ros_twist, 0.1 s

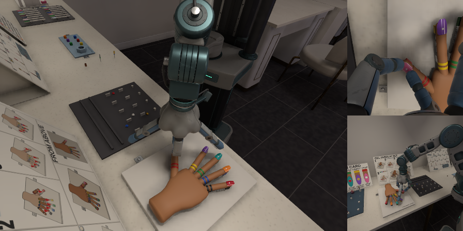R 567 210 57, 0 0 -100, 81 58 0, 12, tips 0 -16 158, 123 0 139, 0 15 157, -123 0 139. Base. Camera 860 379 510, -60 -38 -70, -61 79 9

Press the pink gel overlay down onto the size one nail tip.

twist: {linear: {x: -0.001, y: -0.001, z: 0.018}, angular: {x: 0.00, y: 0.00, z: 0.00}}
gripper: {position: 0.013}
thumb: {thumb_x: 0.000, thumb_y: 0.000, thumb_z: 0.000}
index: {index_x: 0.000, index_y: 0.000, index_z: 0.000}
middle: {middle_x: 0.000, middle_y: 0.000, middle_z: 0.000}
ring: {ring_x: 0.000, ring_y: 0.000, ring_z: 0.000}
cmd_vel: {linear: {x: 0.000, y: 0.000}, angular: {z: 0.00}}
